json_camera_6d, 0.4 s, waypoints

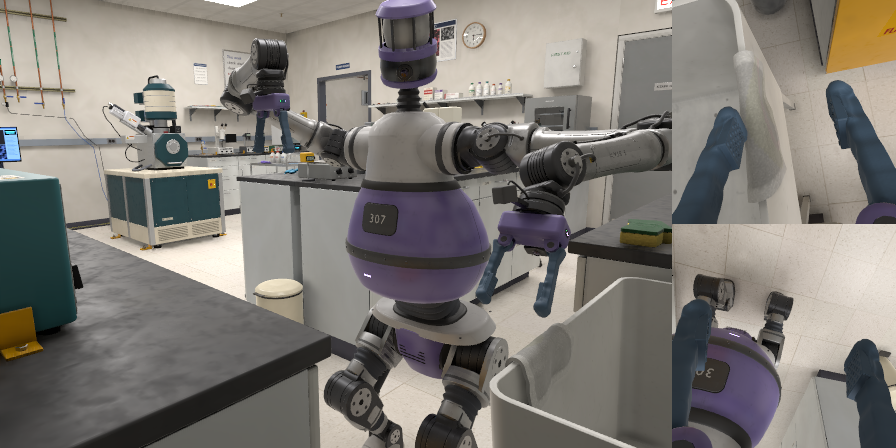R -148 -180 1096, 2 98 18, -71 -12 70, 100. L 239 99 627, -39 87 -31, -74 -10 66, 62. Camera 1130, -2 -98 -19
{"right": {"position": [-0.148, -0.180, 1.096], "rotation": [-0.708, 0.145, -0.691, -0.706, -0.116, 0.699], "gripper": 0.100}, "left": {"position": [0.239, 0.099, 0.627], "rotation": [-0.543, -0.488, -0.683, -0.741, -0.104, 0.663], "gripper": 0.062}}

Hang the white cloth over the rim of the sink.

{"right": {"position": [-0.148, -0.180, 1.096], "rotation": [-0.708, 0.145, -0.691, -0.706, -0.117, 0.699], "gripper": 0.100}, "left": {"position": [0.233, 0.037, 0.649], "rotation": [-0.543, -0.488, -0.683, -0.741, -0.104, 0.663], "gripper": 0.093}}
